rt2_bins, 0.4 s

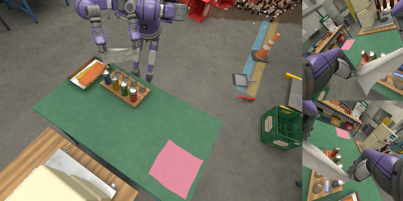R 574 -157 317, 0 0 -100, 89 46 0, 0, tips 12 38 124, 24 44 124, 3 49 126, -12 47 121. L 494 14 318, 1 1 -100, -89 -46 -1, 0, tips 15 -40 125, 18 -53 126, 3 -48 125, -13 -46 122. Base. Camera 1328 234 1035, -53 -4 -85, -18 98 6

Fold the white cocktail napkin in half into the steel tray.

0 128 128 128 128 128 128 255 128 128 128 128 128 128 128 128 128 128 128 128 128 128 128 128 128 128 255 128 128 128 128 128 128 128 128 128 128 128 128 116 83 134
